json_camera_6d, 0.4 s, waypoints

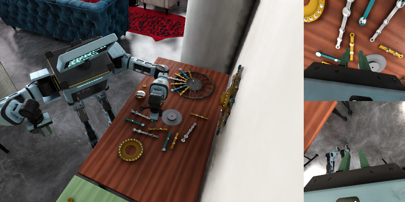R -582 177 1085, 0 68 74, -83 42 -38, 26. L 22 134 1276, 1 67 74, 20 -72 66, 26. Base. Camera 1120, 0 -67 -74
{"right": {"position": [-0.582, 0.177, 1.085], "rotation": [0.563, 0.608, -0.559, -0.826, 0.417, -0.379], "gripper": 0.026}, "left": {"position": [0.022, 0.134, 1.276], "rotation": [-0.980, -0.141, 0.140, 0.199, -0.725, 0.659], "gripper": 0.026}, "base": [0.000, 0.000, 0.000]}

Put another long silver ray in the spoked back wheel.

{"right": {"position": [-0.582, 0.177, 1.085], "rotation": [0.564, 0.608, -0.559, -0.826, 0.417, -0.379], "gripper": 0.026}, "left": {"position": [-0.013, 0.183, 1.254], "rotation": [-0.939, -0.245, 0.240, 0.343, -0.693, 0.633], "gripper": 0.026}, "base": [0.000, 0.000, 0.000]}
